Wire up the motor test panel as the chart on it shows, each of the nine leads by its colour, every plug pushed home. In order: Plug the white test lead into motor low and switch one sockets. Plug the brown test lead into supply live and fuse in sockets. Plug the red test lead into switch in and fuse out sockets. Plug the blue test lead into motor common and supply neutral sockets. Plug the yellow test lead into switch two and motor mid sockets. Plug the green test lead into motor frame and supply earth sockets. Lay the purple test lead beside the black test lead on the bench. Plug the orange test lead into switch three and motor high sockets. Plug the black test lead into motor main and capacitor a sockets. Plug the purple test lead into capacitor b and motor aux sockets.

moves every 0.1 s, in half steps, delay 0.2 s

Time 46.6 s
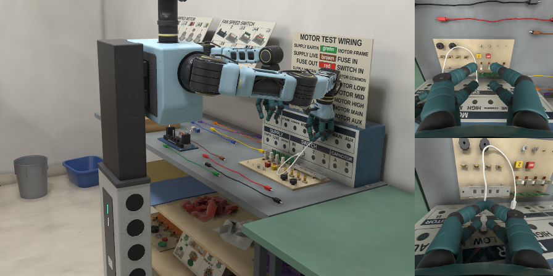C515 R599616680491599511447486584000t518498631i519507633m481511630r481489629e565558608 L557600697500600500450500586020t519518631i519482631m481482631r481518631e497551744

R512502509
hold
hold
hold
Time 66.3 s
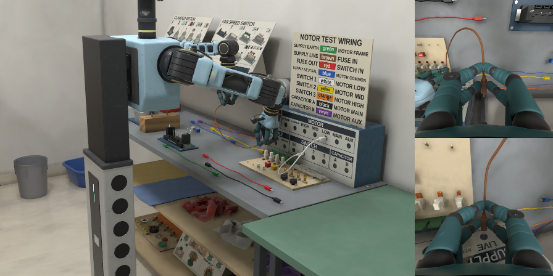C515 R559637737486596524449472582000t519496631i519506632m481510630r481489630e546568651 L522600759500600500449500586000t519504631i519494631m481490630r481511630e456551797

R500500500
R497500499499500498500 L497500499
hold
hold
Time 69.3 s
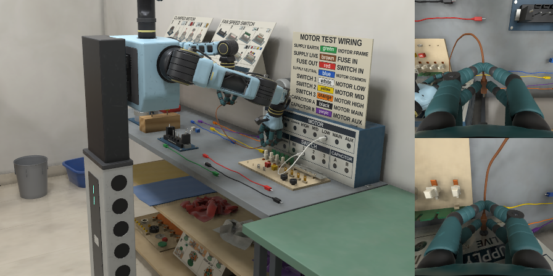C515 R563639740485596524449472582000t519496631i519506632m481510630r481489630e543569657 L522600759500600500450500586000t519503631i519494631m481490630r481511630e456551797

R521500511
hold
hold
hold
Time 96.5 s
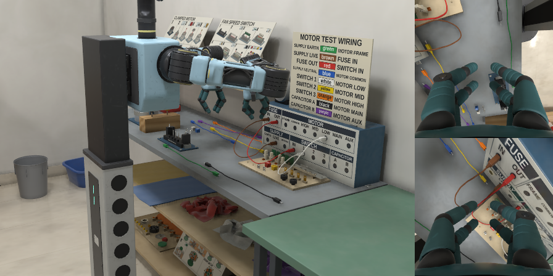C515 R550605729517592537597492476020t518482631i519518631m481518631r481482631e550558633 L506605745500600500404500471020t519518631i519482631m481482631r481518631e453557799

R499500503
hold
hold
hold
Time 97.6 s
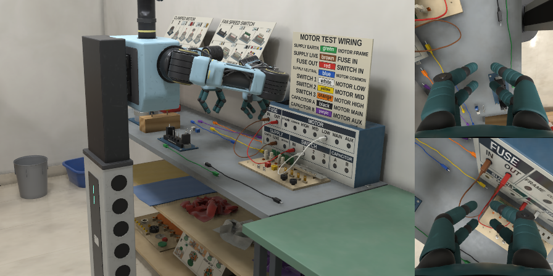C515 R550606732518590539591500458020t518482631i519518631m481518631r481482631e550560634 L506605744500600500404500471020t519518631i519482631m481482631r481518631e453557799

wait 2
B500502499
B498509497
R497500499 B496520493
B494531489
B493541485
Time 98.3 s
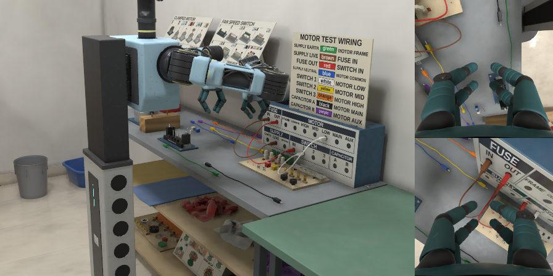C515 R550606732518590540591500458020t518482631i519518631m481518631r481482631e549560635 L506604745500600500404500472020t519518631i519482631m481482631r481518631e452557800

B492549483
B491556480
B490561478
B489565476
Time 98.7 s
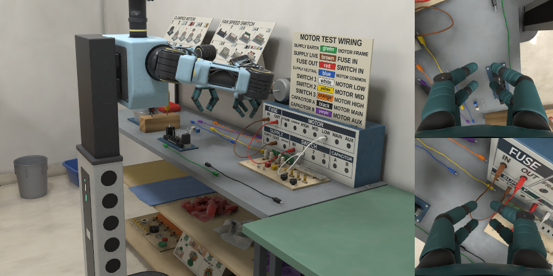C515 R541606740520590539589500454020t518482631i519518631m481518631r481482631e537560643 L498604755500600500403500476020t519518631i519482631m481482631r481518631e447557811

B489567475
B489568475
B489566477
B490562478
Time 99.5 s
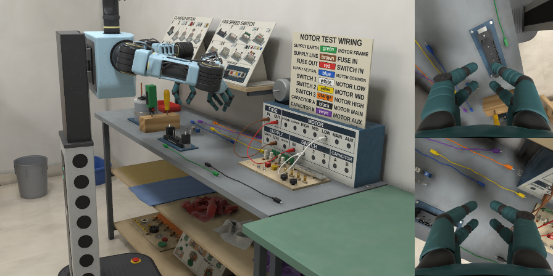C515 R517606769525590535582500443020t518482631i519518631m481518631r481482631e499560672 L475605789500600500401500489020t519518631i519482631m481482631r481518631e433557851

B496521492
B498511496
hold
hold
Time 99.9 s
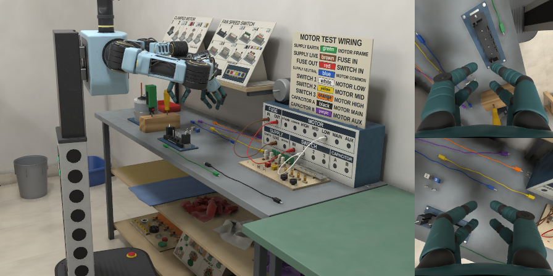C515 R510606777526590534580499440020t518482631i519518631m481518631r481482631e490560681 L470605799500600500400500492020t519518631i519482631m481482631r481518631e430557862

hold
hold
hold
R496526501t500501500m500499500r500501500
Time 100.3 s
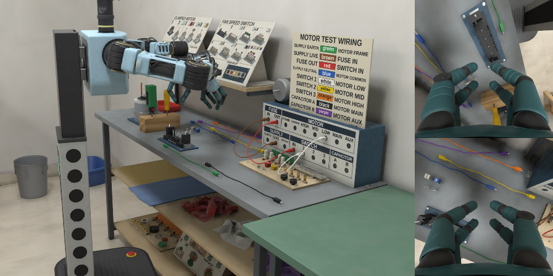C515 R511606777526590535580500440020t518482631i519518631m481518631r481482631e489560682 L471605798500600500400500492020t519518631i519482631m481482631r481518631e430557863

R501556502t500508497i500489496m500489496r500511496
R507594508t500503500i500497500m500496500r500503500
R519612517t500508497i500488495m500488495r500512495
R543612531501502497500t500498501i500503501m500502501r500498501e495542540
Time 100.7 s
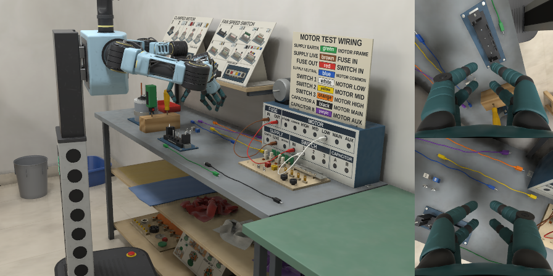C515 R511610777526590535580500440015t518484631i519516630m481516630r481484630e489562682 L470604799500600500400500492020t519518631i519482631m481482631r481518631e430557863

R567600544503506497500t500507497i500490496m500490496r500511496
R577586555507518491500t500497502i500505503m500505503r500495503
R577576559510532488500
R565568555517546481500m500507503r500493503
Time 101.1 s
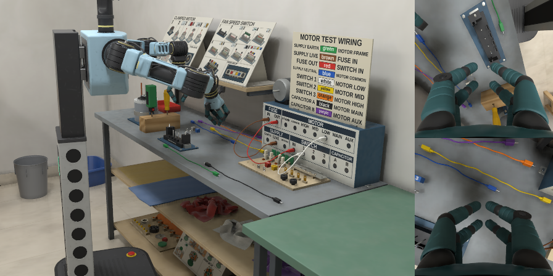C515 R517627782527590535579500439005t518488629i519510628m481509629r481491629e488569688 L470604798500600500400500492020t519518631i519482631m481482631r481518631e430557863

R554558551518550479500
R548546544517542481500
R545532541512528485500
R539524531
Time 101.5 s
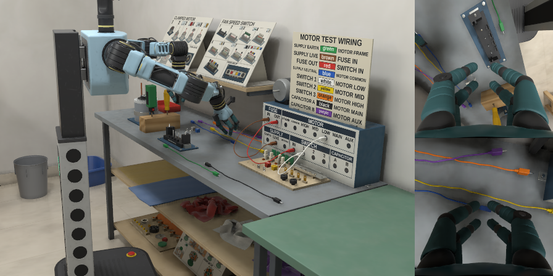C515 R529639791540585533565499424011t518486631i519514631m481514631r481486631e486576700 L470605799500600500400500492020t519518631i519482631m481482631r481518631e430557863

R528522520e490504542
R507522508e493504522
R486518497e496506501
R463512486e499510479
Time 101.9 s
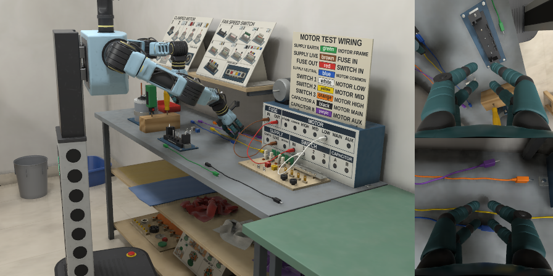C515 R536645797549581532555500417012t518486631i519514631m481514631r481486631e483579710 L470605799500600500400500492020t519518631i519482631m481482631r481518631e430557863

R447506477e500512464
R435504473e500512458
R429502475
R425502476e488526462
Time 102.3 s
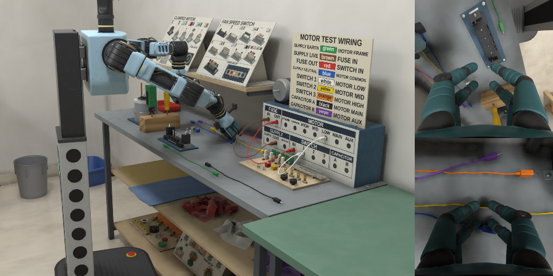C515 R532647795549581532555499416012t518486631i519514631m481514631r481486631e483581707 L470605799500600500400500492020t519518631i519482631m481482631r481518631e430557863

R427500480e478540463
R434498481e472544470
R444498486e477536478
R462500490
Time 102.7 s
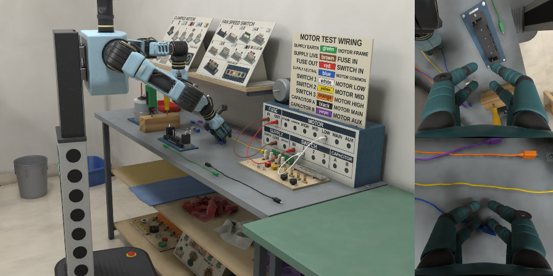C515 R520648791550581532555499416012t518486631i519514631m481514631r481486631e482584700 L470605799500600500400500492020t519518631i519482631m481482631r481518631e430557863

R477500496
hold
hold
R497500499
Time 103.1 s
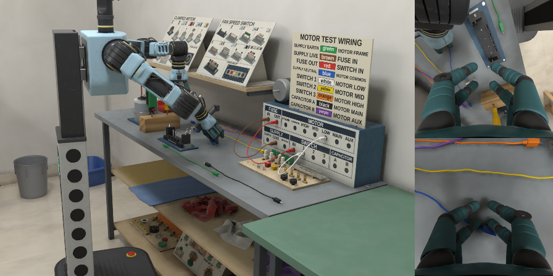C515 R513648790549581532555499416012t518486631i519514631m481514631r481486631e479589697 L470604799500600500400500492020t519518631i519482631m481482631r481518631e430557863

hold
hold
hold
R500488500t500496500i500504500m500504500r500495500
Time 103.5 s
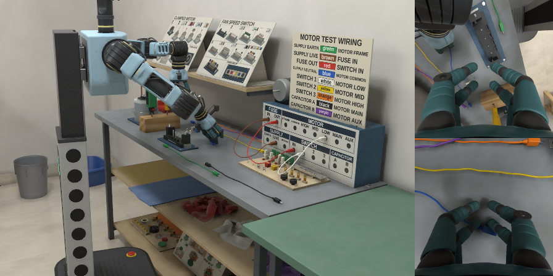C515 R513648790549581532555499416012t518486631i519514631m481514631r481486631e478589697 L470605799500600500400500492020t519518631i519482631m481482631r481518631e430557863

R503478501
R504464501492490503500m500503500
R503456501482478504500r500499500
R496452501467460508500
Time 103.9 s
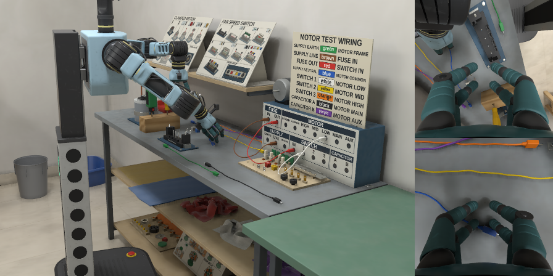C515 R513646790549581532555500416018t518483631i519517631m481517631r481482631e479589697 L470605799500600500400500492020t519518631i519482631m481482631r481518631e430557863

R490450502455444510500
R485452501448430515500e535432538
R482452502447422517500
R483452500450416520500
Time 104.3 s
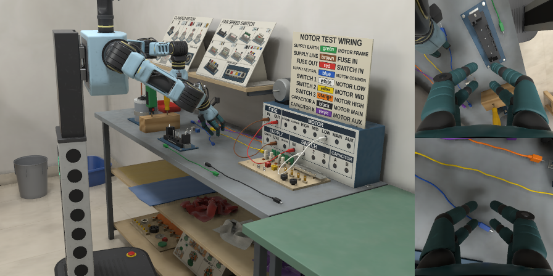C515 R512638790539588526573488432020t518482631i519518631m481518631r481482631e483583699 L470605799500600500400500492020t519518631i519482631m481482631r481518631e430557863

R481452500455414523500
R481452500459414528500
R481454500463416528500
R484460502472426527500
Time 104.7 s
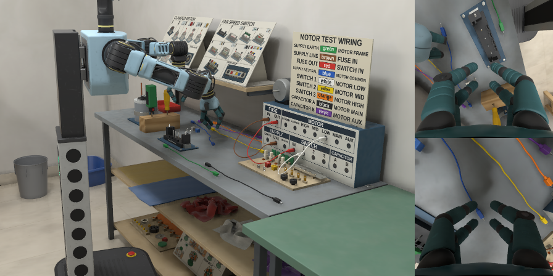C515 R509631790520597514596484477020t518482631i519518631m481518631r481482631e487573706 L470605799500600500400500492020t519518631i519482631m481482631r481518631e430557863

R485468501478440523500
R491480499488464515500
R495490498495482508500
hold
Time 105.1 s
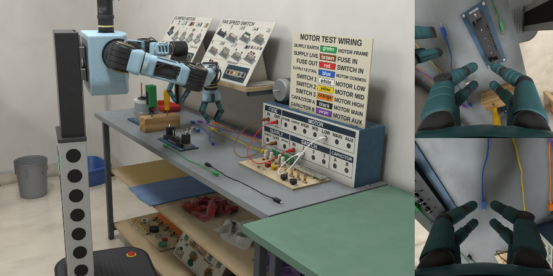C515 R507625790502600502598498519020t518482631i519518631m481518631r481482631e487567714 L470605799500600500400500492020t519518631i519482631m481482631r481518631e430557863

hold
R497498499
R497498499
R499508498
R501528496499502498500
R502552495
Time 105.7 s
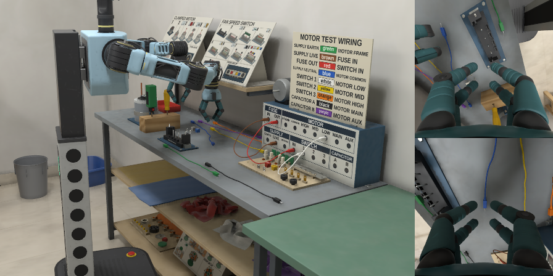C515 R506625790499600501597500523020t518482631i519518631m481518631r481482631e487566715 L470605799500600500400500492020t519518631i519482631m481482631r481518631e430557863

R502576495499502498500
R502588495499502498500
R502590495e484532514
R501582496e484526514
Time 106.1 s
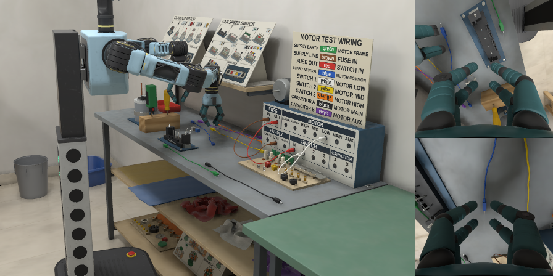C515 R507632790500600500597500523020t518482631i519518631m481518631r481482631e486569716 L470604799500600500400500492020t519518631i519482631m481482631r481518631e430557863

R499570496
R499554496
R499538496
R499522498
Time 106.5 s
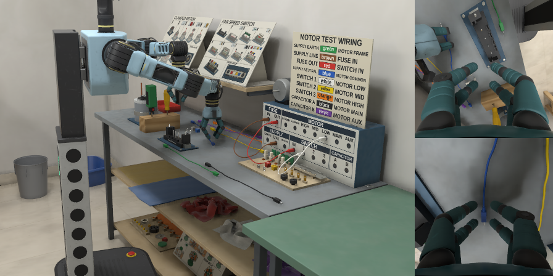C515 R507646789500600499598500522020t518482631i519518631m481518631r481482631e483574718 L470604799500600500400500492020t519518631i519482631m481482631r481518631e430557863

R497510499
hold
R497500497500502500500
hold
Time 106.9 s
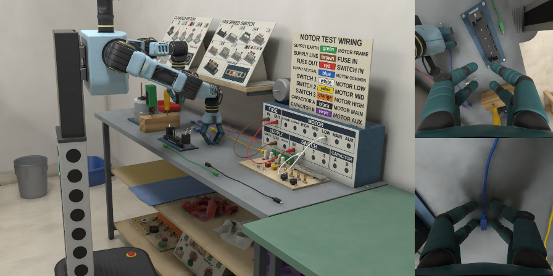C515 R507651789501600500598500522020t518482631i519518631m481518631r481482631e482576719 L470605799500600500400500492020t519518631i519482631m481482631r481518631e430557863

hold
R499502498500500500500t500505500i500495500m500495500r500505500
hold
Rt500505500i500495500m500495500r500505500
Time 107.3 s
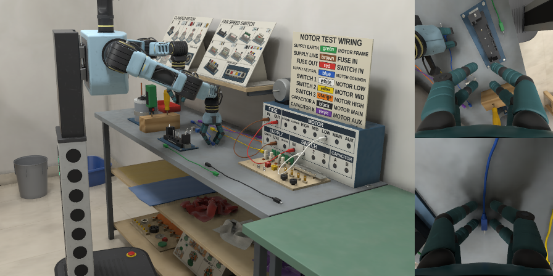C515 R507651789500600500598500521019t518482631i519518631m481518631r481482631e482576719 L470605799500600500400500492020t519518631i519482631m481482631r481518631e430557863

Rt500505500i500495500m500495500r500505500
Rt500505500i500495500m500495500r500505500
Rt500505500i500495500m500497500r500501500
Rt500505500i500495500m500499499
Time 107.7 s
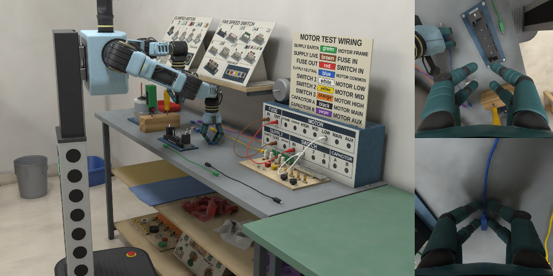C515 R507651789500600500598500521008t518488631i519513631m481514631r481487631e482576720 L470604799500600500400500492020t519518631i519482631m481482631r481518631e430557863

Rt500505500i500495500r500500499
Rt500504498i500493497m500491497r500509497
Rt500514492i500478488m500475488r500525488
Rt500522485i500466476m500463477r500536477
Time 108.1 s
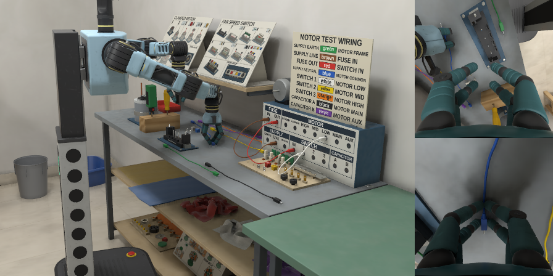C515 R507651789500600500598500521000t518493631i519508632m481513631r481487631e482576720 L470605799500600500400500492020t519518631i519482631m481482631r481518631e430557863

Rt500525483i500464472m500461472r500539472
Rt500523485m500462473r500538473
hold
hold
hold
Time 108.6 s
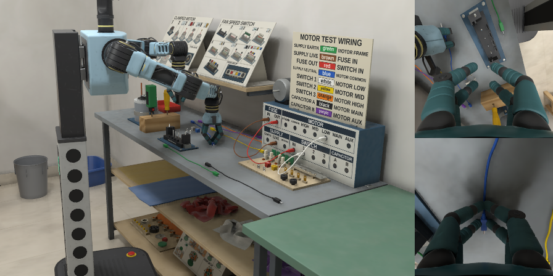C515 R507651789500600499598500521000t518496629i519506630m481511631r481489631e482576720 L470604799500600500400500492020t519518631i519482631m481482631r481518631e430557863

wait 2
R499496498
R497488499
R498476501
R496464501
R497456503
R497456503
R498466501
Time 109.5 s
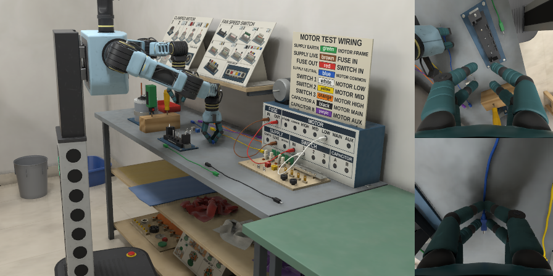C515 R507648790500600500598500521000t518496629i519506630m481511631r481489631e483575719 L470605799500600500400500492020t519518631i519482631m481482631r481518631e430557863

hold
hold
hold
hold
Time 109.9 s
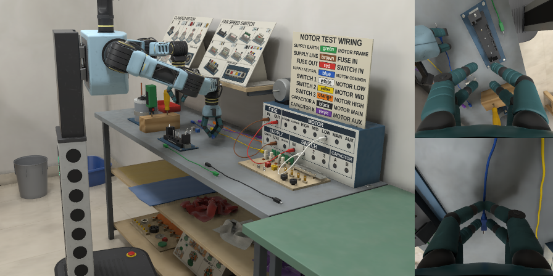C515 R507642790501600500598500521000t518496629i519506630m481511631r481489631e484573718 L470604799500600500400500492020t519518631i519482631m481482631r481518631e430557863

hold
R501484496
R502466489
R506442481500498500500
R506426476
R509416471e522460467
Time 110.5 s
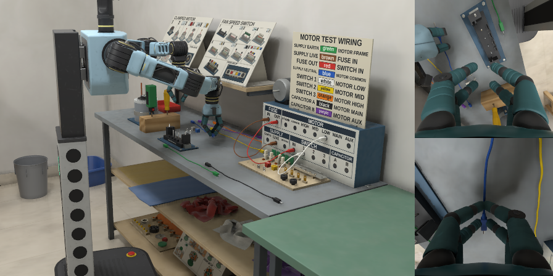C515 R507640790500600500598500521000t518496629i519506630m481511631r481489631e484573717 L470605799500600500400500492020t519518631i519482631m481482631r481518631e430557863

R512414468501498502500i500466473
R516426456
R520444444499496503500
R527466428498496501500
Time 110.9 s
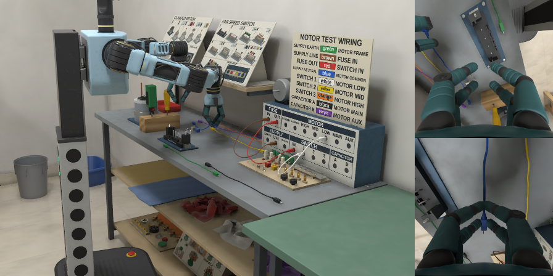C515 R509628786501600500597499522000t518496629i519505630m481511631r481489631e488567712 L470605799500600500400500492020t519518631i519482631m481482631r481518631e430557863

R530482419498496501500
R532492412500496500500
R529498409500496500500
R517500407 L501502497
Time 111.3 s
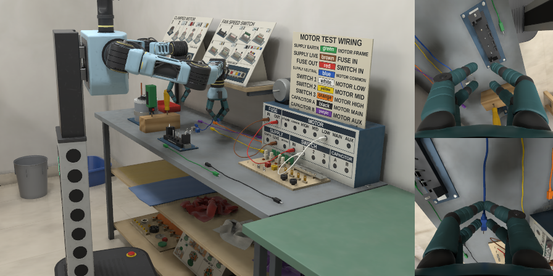C515 R513620775500600500597500524000t518496629i519505630m481511631r481489631e490564702 L470605799500600500400500492020t519518631i519482631m481482631r481518631e430557863

R505500407 L509506497
R488498407498502501500 L531520491500502500500
R475498407498504501500e483490412 L554536485
R466500406499506503500 L585556478500504500500
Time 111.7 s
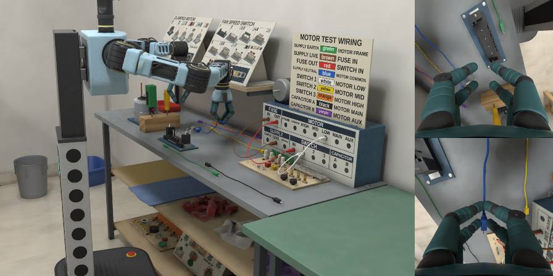C515 R517620760501600501597499526000t518496629i519505630m481511631r481489631e490564688 L471605798500600500400500492020t519518631i519482631m481482631r481518631e430557863

R464500407499508503500 L607570472499504498500
R462500407 L617576471501504497500
R462500407498508501500 L611574471501504496500
R460500408 L585558478501504496500
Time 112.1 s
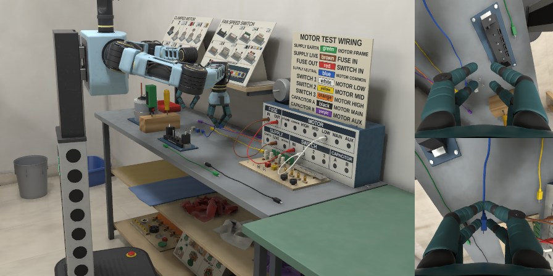C515 R513620745501600501597499524000t518496629i519505630m481511631r481489631e486563673 L483613795499600500400499494020t519518631i519482631m481482631r481518631e436560856

R460500408498508501500 L558540485
R460498408499506503500 L531520493
R460498408499508503500
R461498410
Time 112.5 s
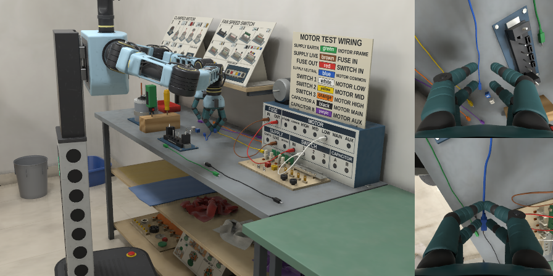C515 R507620730501600500598499520000t518496629i519505630m481511631r481489631e479561658 L499623791499600500400499496020t519518631i519482631m481482631r481518631e444564845

R465500415498506501500
R469500426500506500500
R474500441
R483498464
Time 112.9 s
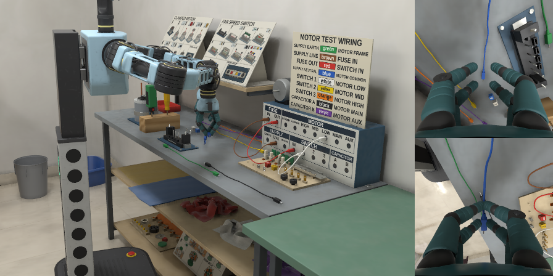C515 R501620715500600500599500516000t518496629i519505630m481511631r481489631e468557646 L501624791500600500400500496020t519518631i519482631m481482631r481518631e445564843

hold
hold
hold
hold
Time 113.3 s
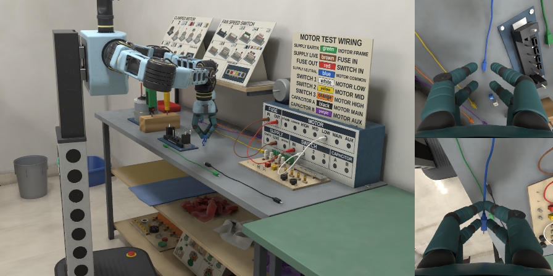C515 R498620707501600501599499515000t518496629i519505630m481511631r481489631e462554640 L500624791500600500400500496020t519518631i519482631m481482631r481518631e445564843

hold
L496518501500504500500
L494540502500508500500
L493568505500510500500e497522492
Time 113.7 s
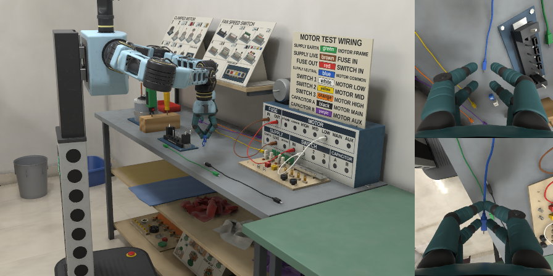C515 R498620707500600500599500514000t518496629i519505630m481511631r481489631e462554640 L501624791500600500400500496020t519518631i519482631m481482631r481518631e445564843

L493586505500512500500
L494592506500510500500
L493590505
L495578504499504498500
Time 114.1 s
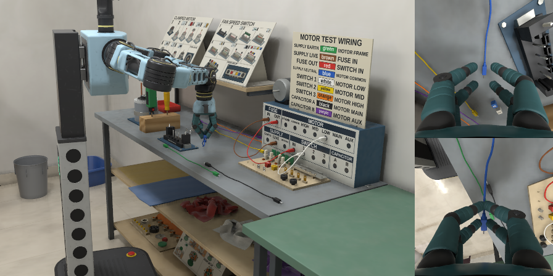C515 R498620707500600500599500514000t518496629i519505630m481511631r481489631e462554640 L500636791500600500400500502020t519518631i519482631m481482631r481518631e444568842

L496564501
L498546501
L498530501
hold
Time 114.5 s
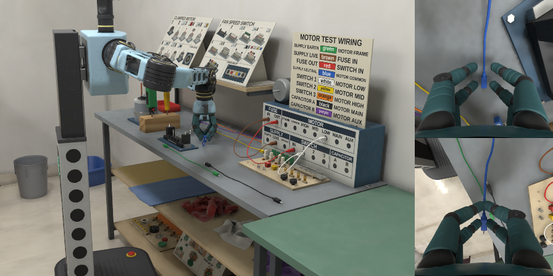C515 R498620707500600500599500514000t518496629i519505630m481511631r481489631e462554640 L500648792500600500400500505020t519518631i519482631m481482631r481518631e443573840

hold
hold
hold
L496504501t500495500i500505500m500505500r500495500
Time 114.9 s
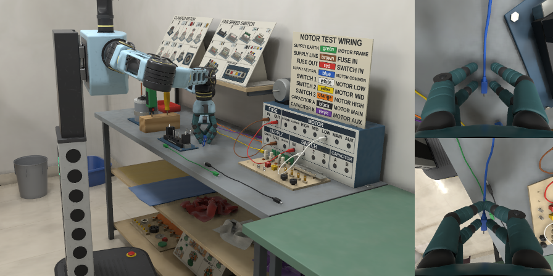C515 R498620707500600500599500514000t518496629i519505630m481511631r481489631e462554640 L500651792500600500400500505020t519518631i519482631m481482631r481518631e443575839

hold
L497506503t500495500i500505500m500505500r500495500
Lt500495500i500505500m500505500r500495500
Lt500495500i500505500m500505500r500495500
Lt500495500i500505500m500505500r500495500
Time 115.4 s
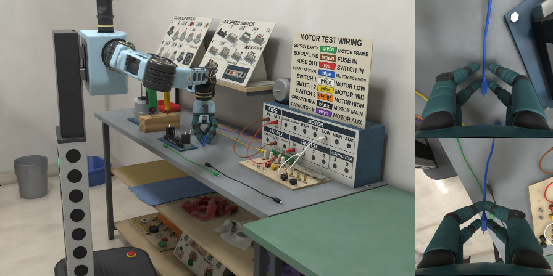C515 R498620707500600500599500514000t518496629i519505630m481511631r481489631e462554640 L500651791500600500400500505011t519513631i519486631m481486631r481515631e443575839

Lt500495500i500506500m500501500r500499500
Lt500495500i500505500
Lt500495500i500506500
Lt500495500i500506500
